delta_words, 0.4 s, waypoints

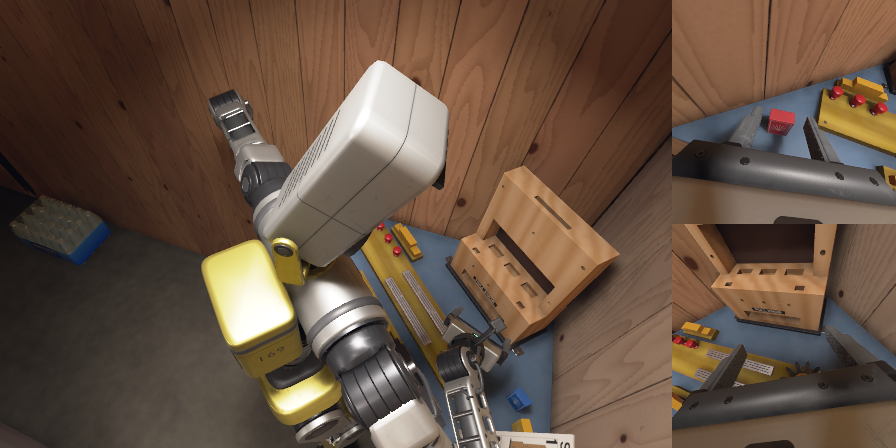R 331 855 357, 54 59 61, 75 0 -66, 110. L -37 948 795, 69 56 46, 56 0 -83, 58. Base. Camera 1018, -1 79 61, 100 1 0

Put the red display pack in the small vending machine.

L right 18 down 38 away 12 tipaway 0 B500500500
